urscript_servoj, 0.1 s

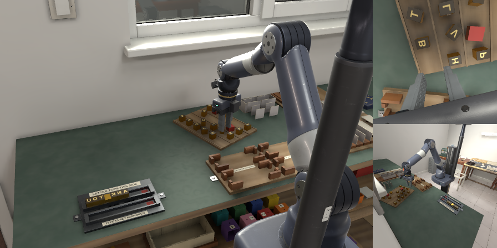R joints 2 45 71 0 63 154, 585 -15 81, 0 0 -100, 42 -91 0, 31. Torso joints 410. Base. Camera -387 527 728, 80 -32 -50, -36 -93 1
servoj([0.0303, 0.7921, 1.2451, 0.0041, 1.1064, 2.6806])
rq_move(183)
set_torso([0.410])
set_base([0.000, 0.000, 0.0000])

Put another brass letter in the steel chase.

servoj([0.0909, 0.8384, 1.1932, -0.0031, 1.1022, 2.6842])
set_base([0.000, 0.000, -0.0001])
